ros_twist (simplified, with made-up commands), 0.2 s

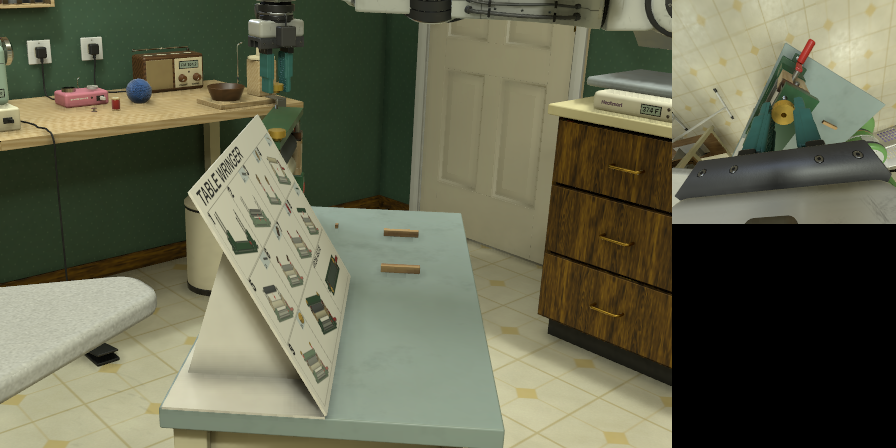R 1011 102 257, 0 0 -100, -40 -92 0, 27. Base. Camera 76 1376 517, 50 -80 -32, -84 -53 2

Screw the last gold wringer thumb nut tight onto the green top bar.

twist: {linear: {x: -0.009, y: -0.002, z: -0.053}, angular: {x: 0.00, y: 0.00, z: 0.00}}
gripper: {position: 0.000}
cmd_vel: {linear: {x: 0.000, y: 0.000}, angular: {z: 0.00}}
